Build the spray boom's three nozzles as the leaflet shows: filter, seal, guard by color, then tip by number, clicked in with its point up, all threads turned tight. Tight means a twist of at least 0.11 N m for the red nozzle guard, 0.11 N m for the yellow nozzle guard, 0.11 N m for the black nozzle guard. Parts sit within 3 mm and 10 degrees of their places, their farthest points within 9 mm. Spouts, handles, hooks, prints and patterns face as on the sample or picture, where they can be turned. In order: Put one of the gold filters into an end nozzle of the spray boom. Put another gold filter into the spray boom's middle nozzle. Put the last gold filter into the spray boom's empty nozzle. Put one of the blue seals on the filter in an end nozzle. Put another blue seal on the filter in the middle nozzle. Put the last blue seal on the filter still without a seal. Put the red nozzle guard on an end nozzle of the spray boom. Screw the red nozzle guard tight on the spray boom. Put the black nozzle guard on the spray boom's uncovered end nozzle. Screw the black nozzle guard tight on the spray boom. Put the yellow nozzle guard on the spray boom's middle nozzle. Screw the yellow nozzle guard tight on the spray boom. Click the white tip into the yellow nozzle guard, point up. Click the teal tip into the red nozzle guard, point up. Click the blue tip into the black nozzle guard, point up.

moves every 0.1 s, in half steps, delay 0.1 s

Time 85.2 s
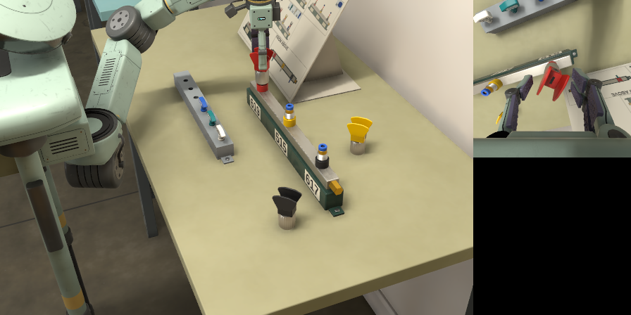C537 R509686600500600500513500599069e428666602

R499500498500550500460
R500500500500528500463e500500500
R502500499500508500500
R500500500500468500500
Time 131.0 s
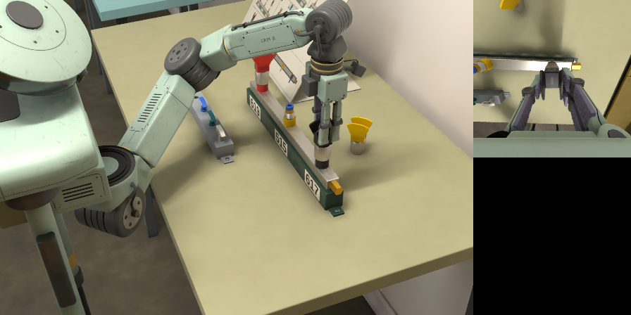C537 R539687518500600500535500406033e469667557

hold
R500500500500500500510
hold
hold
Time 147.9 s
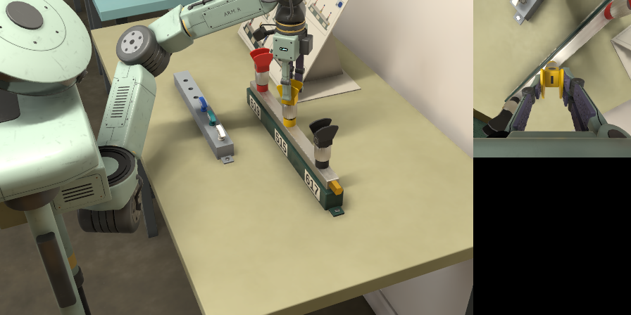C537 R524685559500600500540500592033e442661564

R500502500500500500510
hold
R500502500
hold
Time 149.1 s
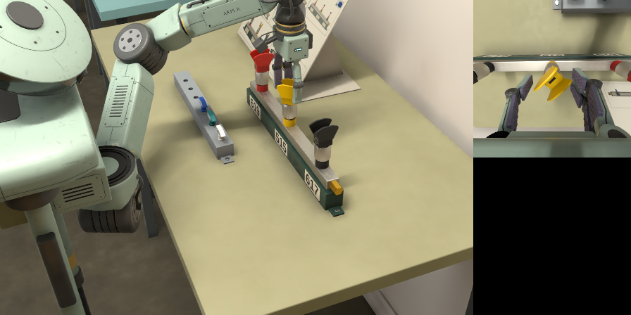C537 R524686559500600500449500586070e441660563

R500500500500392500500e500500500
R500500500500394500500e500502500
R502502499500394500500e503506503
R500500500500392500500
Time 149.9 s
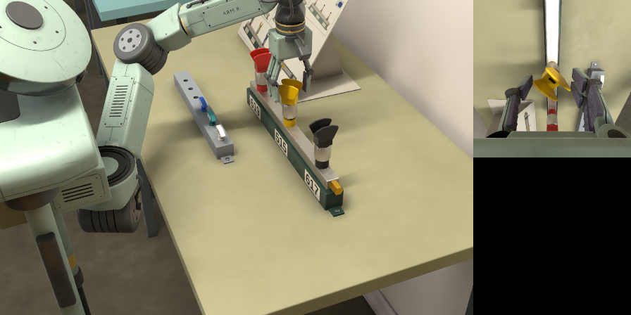C537 R524686559500600500415500448070e441660563

R500500500500418500481
R500500500500440500500
R500500500500460500460
R500500500500478500461
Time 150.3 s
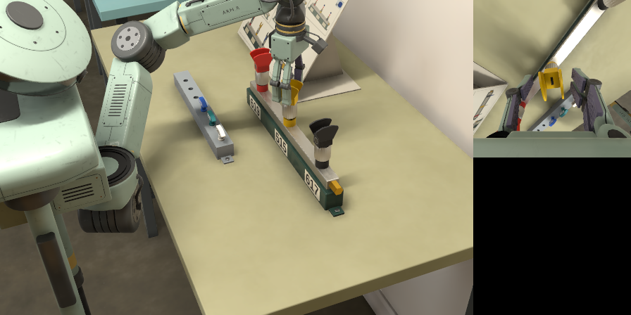C537 R524686559500600500451500413066e440657561

R500500500500510500500
R500500500500552500500
R500500500500584500500
R500500500500602500500
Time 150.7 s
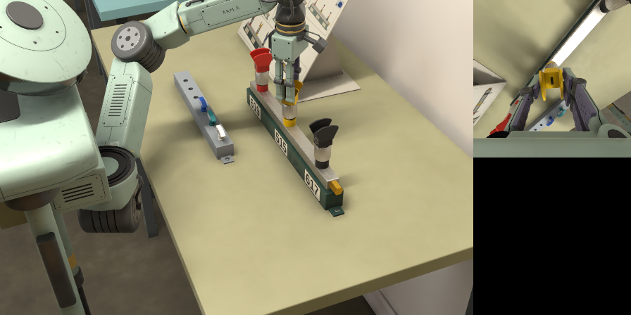C537 R524686559500600500438500421034e441660563

R500500500500610500500e516532517
R500500500500612500492
R500500500500614500500e509516507
R500500500500612500500e503504501
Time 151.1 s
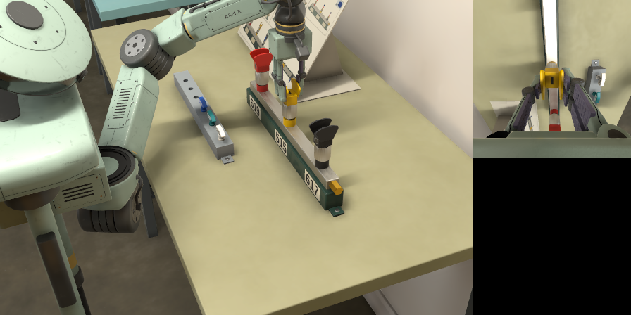C537 R524686559500600500400500491033e444666566

R500500500500612500504e500498500
R502500499500612500500e500500500
R502500499500612500500e500500500
R502500499500612500500e502500499
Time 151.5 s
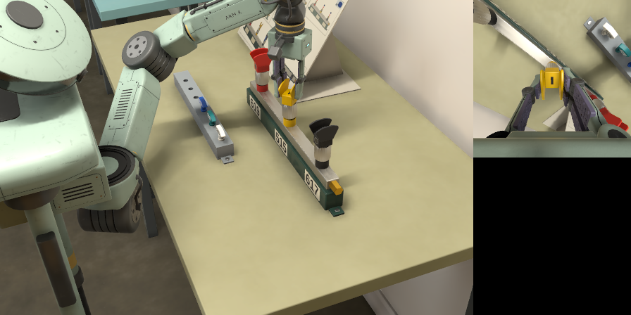C537 R524686559500600500419500559033e444666566

R502500499500614500500e500500500
R502500499500612500500e499500498
R502500499500608500500e499500498
R502500499500598500500e500500500
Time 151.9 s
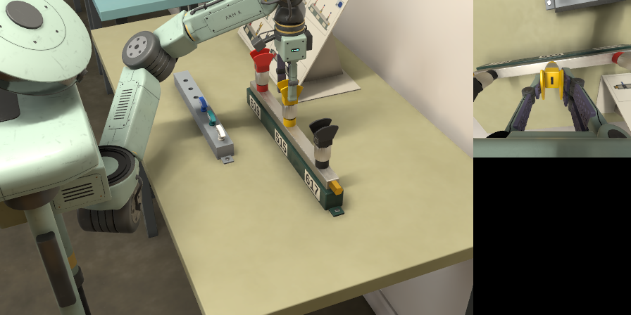C537 R524686559500600500500500600033e444666566

R502500499500568500500e500500500
R502500499500532500500
hold
hold
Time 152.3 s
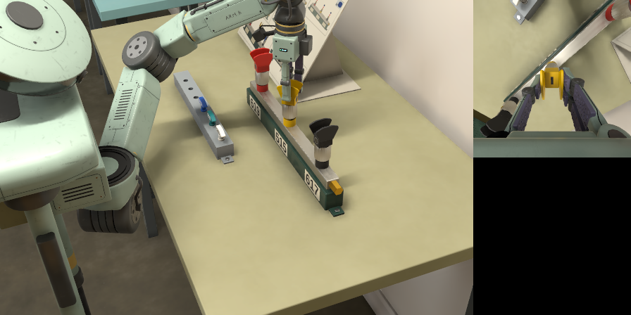C537 R524686559500600500540500592033e444667566

R502500499500500500510
hold
hold
hold
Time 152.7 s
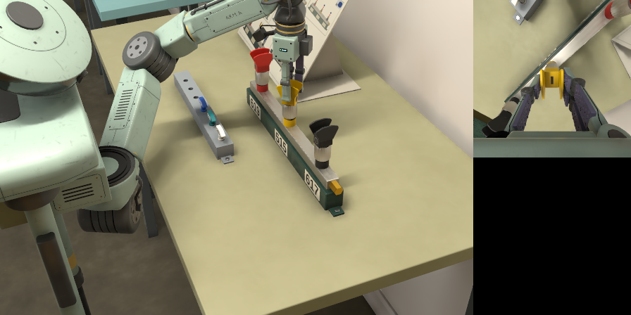C537 R524686559500600500540500592038e444667566

R500500500500494500526
R500500500500474500500
R500500500500448500500e489484494
R498500501500420500500
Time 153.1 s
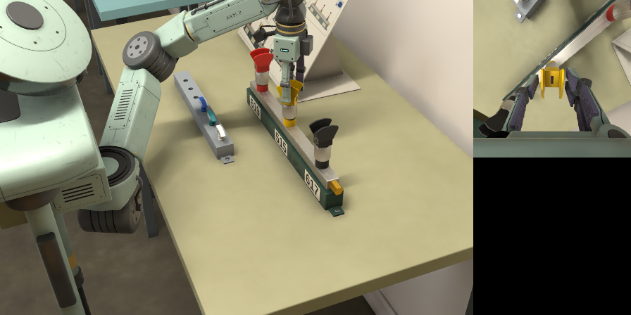C537 R524686559500600500527500596057e443665566

R499500498500402500500e483468483
R500500500500396500500
R500498500500392500500e493486492
R500500500500392500500
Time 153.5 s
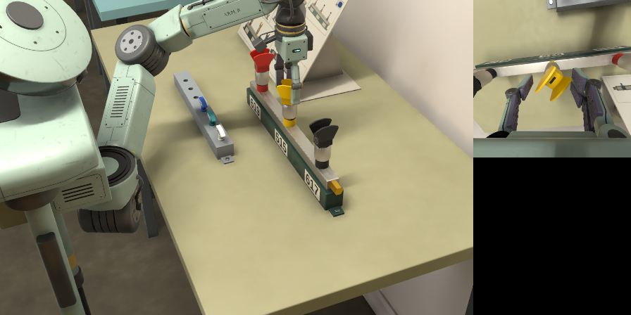C537 R524686559500600500457500590069e441660563

R500502500500394500500e500500500
R500500500500392500500e502508506
R500500500499392498500e501504504
R501500502500392500500e500500500
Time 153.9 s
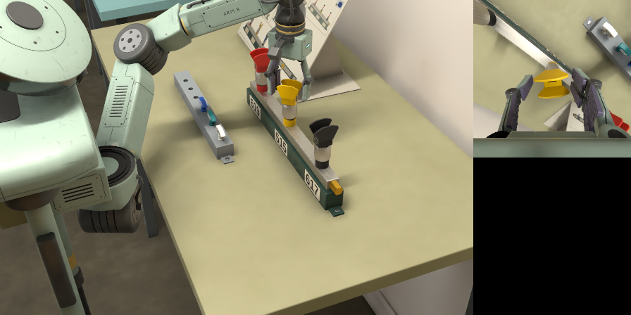C537 R524686559500600500406500534069e441660563

R500500500500392500500e499498498
R502500499500392500500e503504501
R500500500500392500500
R500500500500402500500
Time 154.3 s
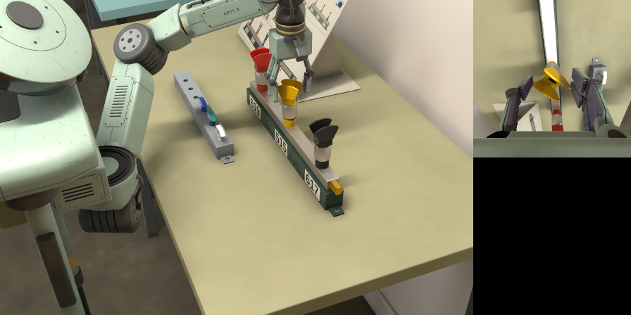C537 R524686559500600500410500456069e441660563

R500498500500408500481
R500500500500430500500e496490495
R498500501500450500460
R498500501500470500464
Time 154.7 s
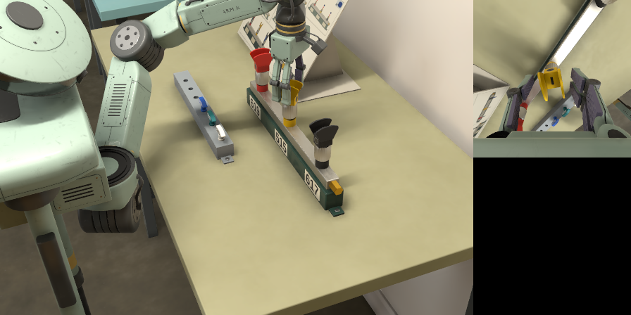C537 R524686559500600500451500413060e439656561

R500500500500492500500e501506504
R500500500500532500500e509518512
R500500500500570500500
R500500500500594500500
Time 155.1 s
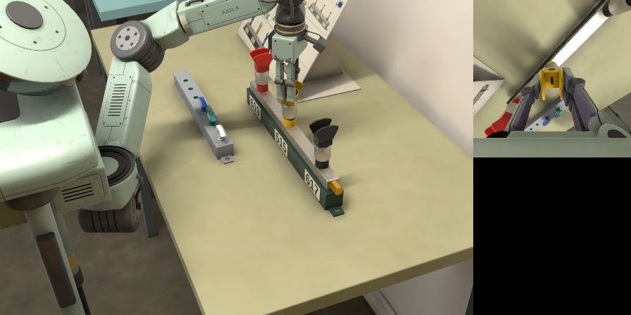C537 R524686559500600500451500413034e440658562

R500500500500606500500e516532517
R500500500500612500492
R500500500500612500500e513524512
R500500500500612500500e506510504
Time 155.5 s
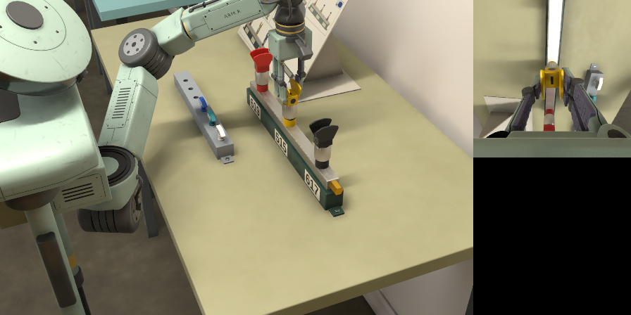C537 R524686559500600500402500480033e444666566

R500500500500612500500e502500499
R500500500500610500500e502500499
R500500500500612500500e500500500
R500500500500612500500e500500500
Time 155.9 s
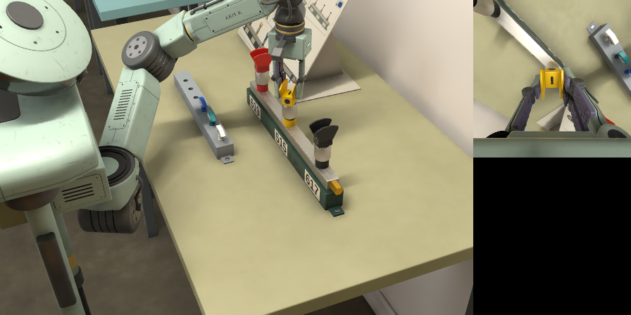C537 R524686559500600500414500551033e444666566

R500500500500612500500e500500500
R500500500500612500500e500500500
R500500500500610500500e500500500
R500500500500602500500e500500500
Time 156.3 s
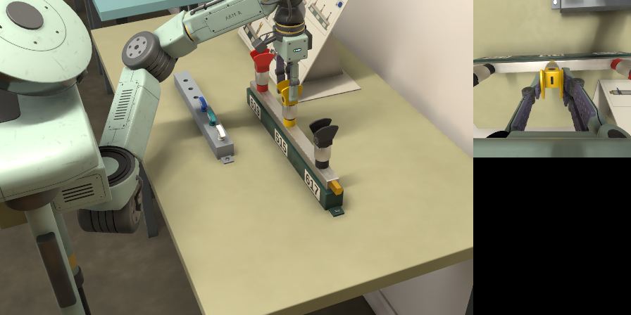C537 R524686559500600500479500598033e444667566

R500500500500588500500e500500500
R500500500500554500500
hold
hold
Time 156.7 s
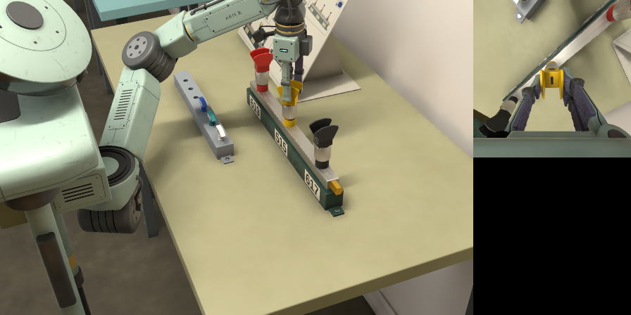C537 R524686559500600500540500592033e444667566

hold
R500500500500500500510
hold
hold
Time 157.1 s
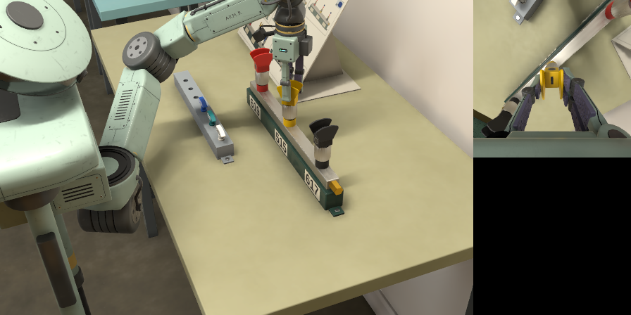C537 R524686559500600500540500592035e444667566

hold
hold
hold
R500500500500486500526
R500500500500460500500e491486495
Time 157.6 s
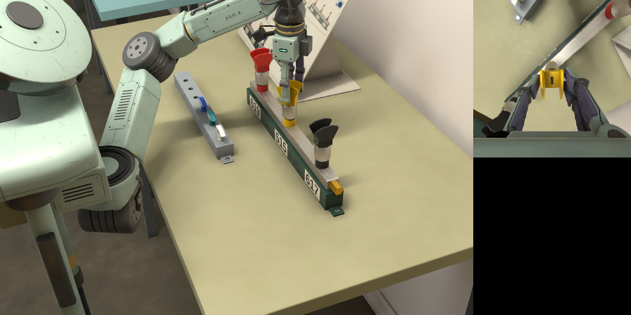C537 R524686559500600500539500592043e444667566

R500500500500432500500
R498500501500410500500e485470484
R500500500500398500500
R500498500500394500500
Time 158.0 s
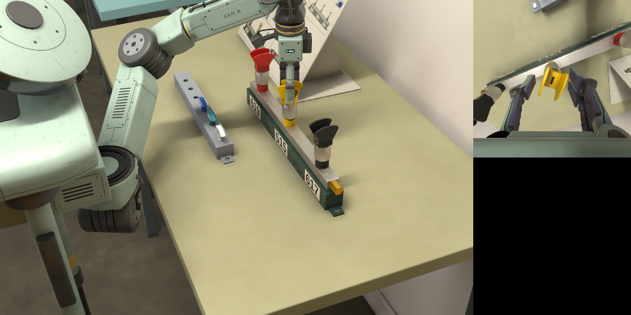C537 R524686559500600500485500599069e441661564

R500498500500394500500e495488493
R500500500500394500500e501504504
R500502500500392500500
R500502500500394500500e498500501
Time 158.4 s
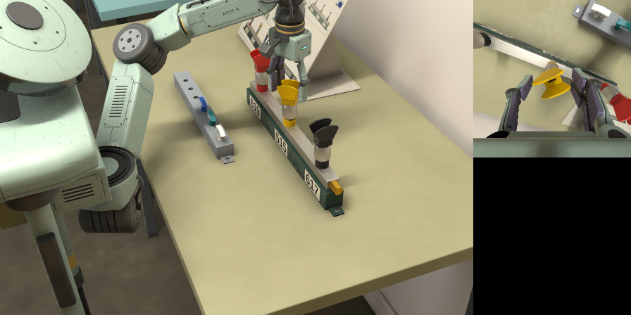C537 R524686559500600500419500559069e440659563

R500498500500394500500e500500500
R500500500500394500500e501506504
R500500500500392500500e501504502
R500500500500392500500e500502500
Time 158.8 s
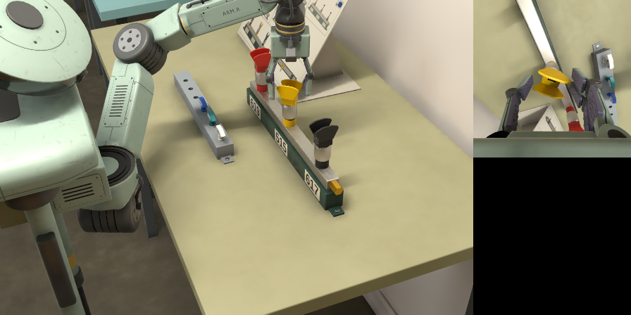C537 R524686559500600500401500483069e441660563

R500500500500398500500
R500500500500404500500
R500500500500418500481
R500500500500440500500e496492495
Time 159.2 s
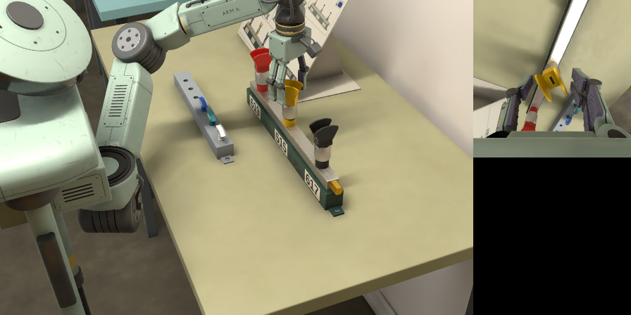C537 R524686559500600500438500422069e439657561

R500500500500460500460
R500500500500480500465
R500500500500512500500
R500500500500550500500
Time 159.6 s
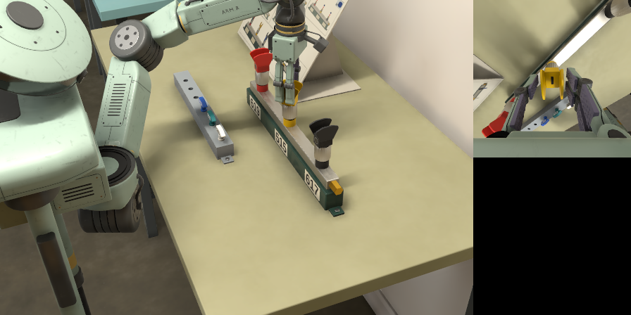C537 R524686559500600500458500409042e439657561

R500500500500582500500
R500500500500604500500
R500500500500608500500e516534517
R500500500500612500492
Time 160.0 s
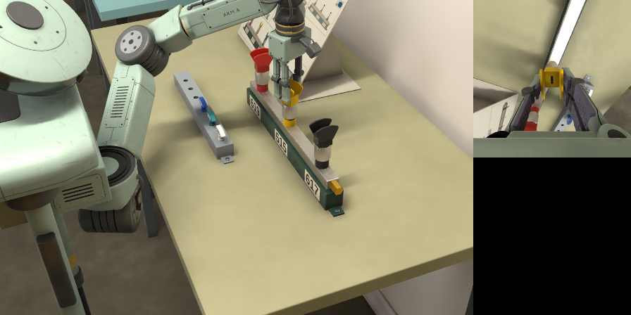C537 R524686559500600500418500442033e442662564

R500500500500614500500e510520509
R500500500500612500500e503506503
R500500500500610500500e500500500
R500500500500614500500e500500500
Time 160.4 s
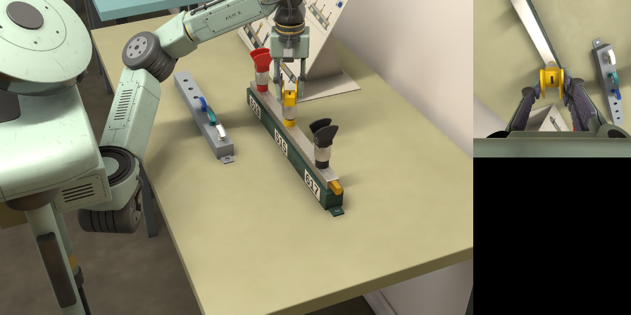C537 R524686559500600500405500531033e444667566

R500500500500614500500e500498500
R500500500500612500500e500498500
R498500501500610500500e500500500
R498500501500614500500e500500500
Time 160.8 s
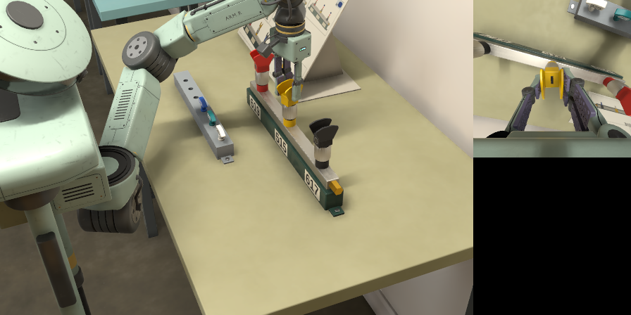C537 R524686559500600500459500591033e444667566

R498500501500608500500e500500500
R498500501500598500500e500500500
R498500501500570500500e500500500
R498500501500532500500
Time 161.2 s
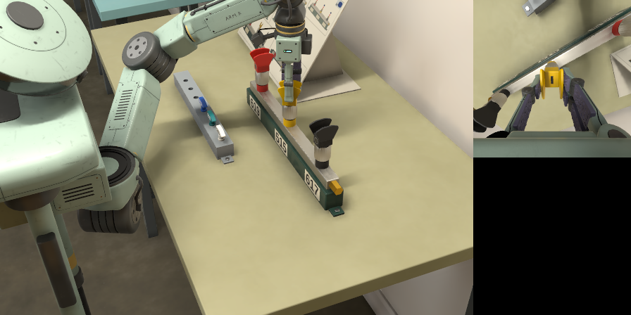C537 R524686559500600500532500595033e444667566

hold
hold
R498500501500500500510
hold
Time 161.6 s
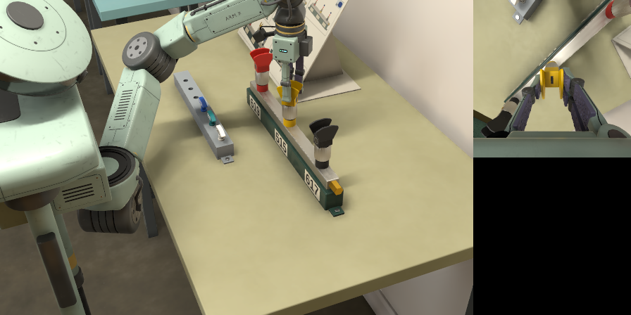C537 R524686559500600500540500592033e444667567

hold
R500500500500498500500
R500500500500494500526
R500500500500472500500
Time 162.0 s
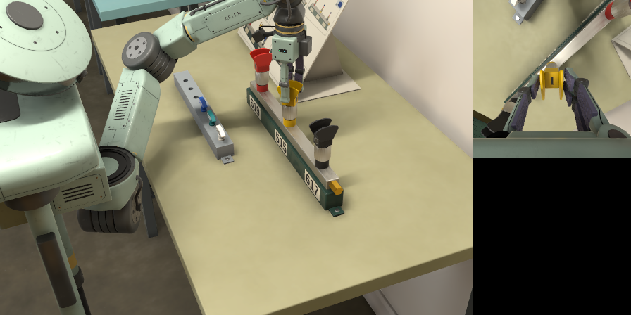C537 R524686559500600500540500592043e444667567

R500500500500446500500e493482492
R500500500500422500500
R500498500500402500500e485466484
R500500500500394500500
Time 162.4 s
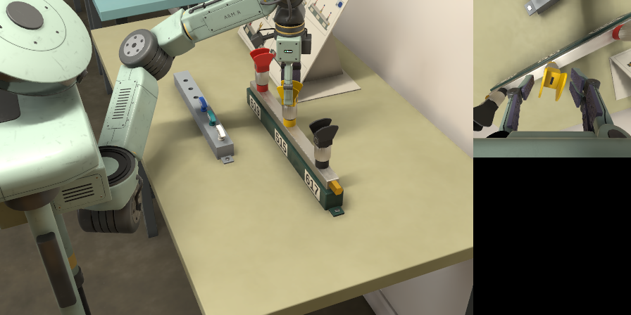C537 R524686559500600500505500600069e442664565

R500500500500392500500e492484490
R500500500500394500500e499496496
R500500500500394500500e501502502
R500500500500392500500
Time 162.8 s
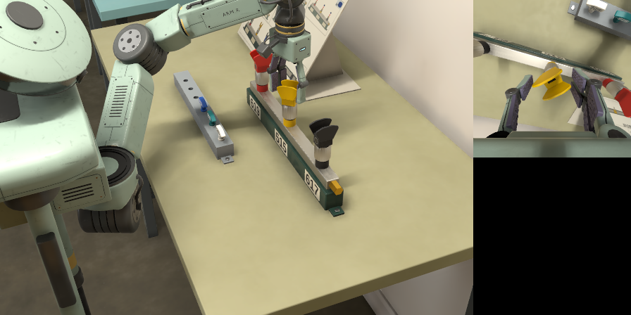C537 R524686559500600500426500567069e440660563

R500500500500392500500e500500500
R500498500500394500500e503508503
R502500499499394498500e501504502
R500500500500394500500e497500499
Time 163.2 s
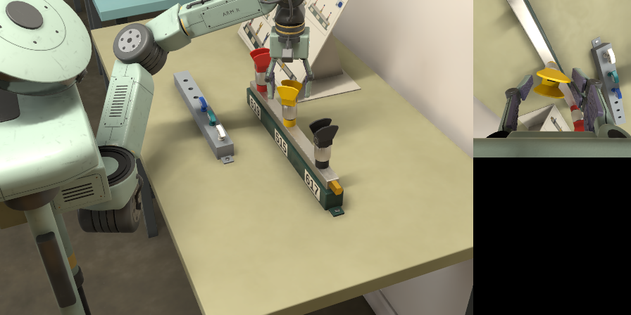C537 R524686559500600500400500503069e441660563

R500500500500392500500e497496497
R500500500500400500500
R500500500500410500481
R500500500500430500500
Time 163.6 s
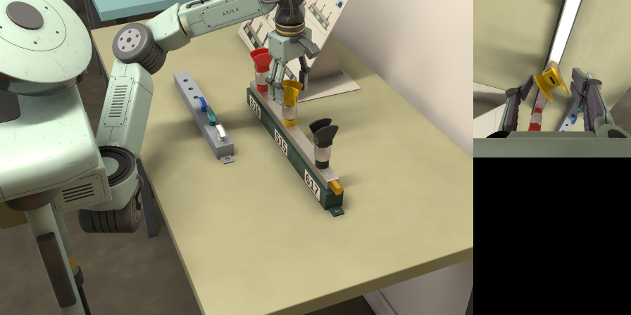C537 R524686559500600500426500432069e440659562

R500500500500450500460e497496499
R500500500500472500464
R500500500500492500500
R500500500500528500500
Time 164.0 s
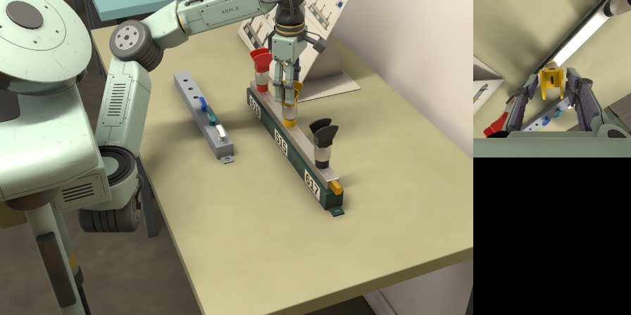C537 R524686559500600500459500409042e439657561

R500500500500564500500
R500500500500590500500
R500500500500600500500e513532516
R500500500500604500492
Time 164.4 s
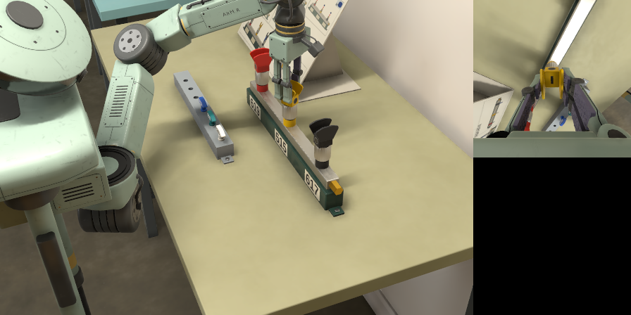C537 R524686559500600500427500432033e441661564

R500500500500606500500e514530514
R500500500500604500500e507516508
R500500500500606500500e503506503
R500500500500606500500e501502502
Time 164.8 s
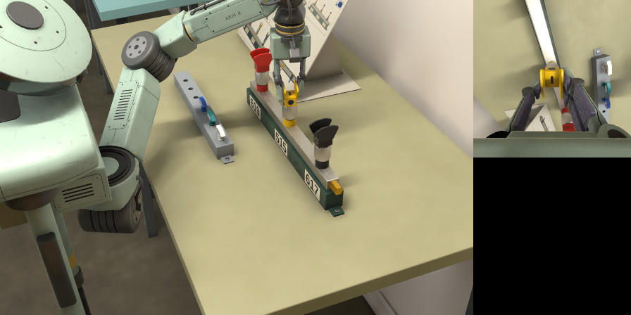C537 R524686559500600500401500512033e444667567

R500500500500606500500e500500500
R500500500500598500500e500500500
R500500500500590500500e500500500
R500500500500568500500e500500500
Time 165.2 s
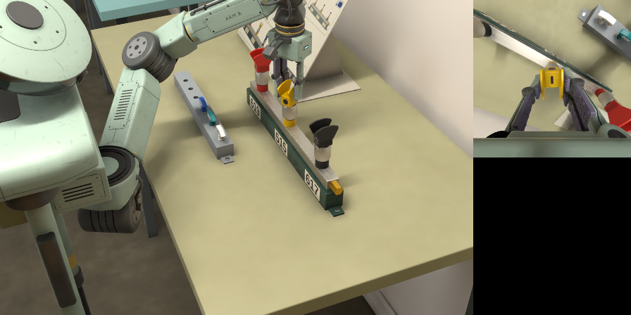C537 R524687559500600500436500576033e444667567

R498500501500548500500
R498500501500534500500e500500500
R498500501500526500500
R498500501500518500500
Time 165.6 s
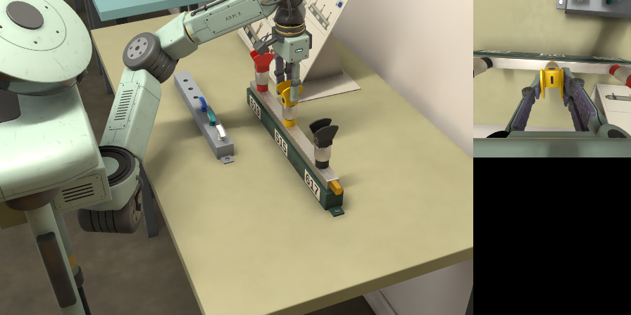C537 R524687559500600500463500593033e444667567

R498500501501518502500
R498500501501516502500e501496497
hold
hold
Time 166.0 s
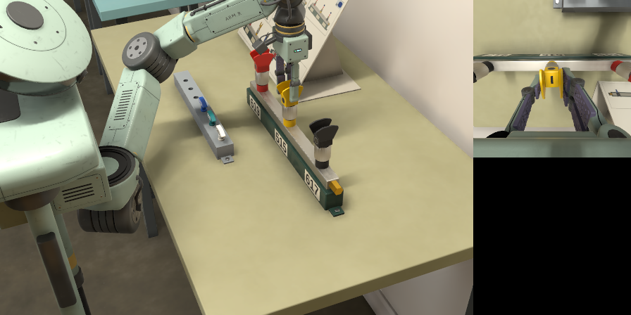C537 R524687559501600500466500594033e443667566

hold
R497500499501512502513
hold
hold
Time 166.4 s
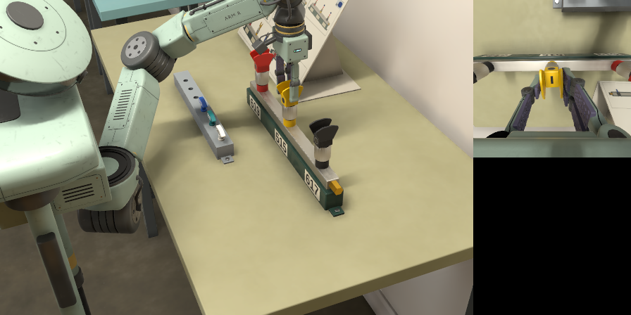C537 R524687559500600500468500595038e443667566

hold
hold
hold
R500492500
